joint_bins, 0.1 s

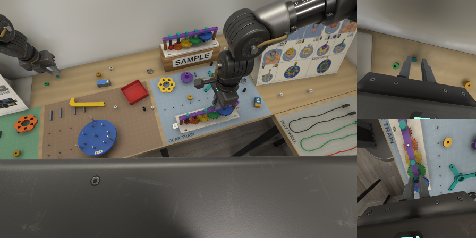R joints 99 20 -116 122 -66 -5 83, 415 -149 103, 0 1 -100, 96 28 0, 13. L joints 80 47 -102 45 -57 4 108, 636 580 39, 25 7 -97, 27 -96 0, 26. Torso joints 777. Base. Camera 111 -2 630, 42 0 -91, -1 -100 0

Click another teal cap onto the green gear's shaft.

127 128 128 128 128 127 127 0 128 128 128 129 128 127 128 60 128 128 128 128
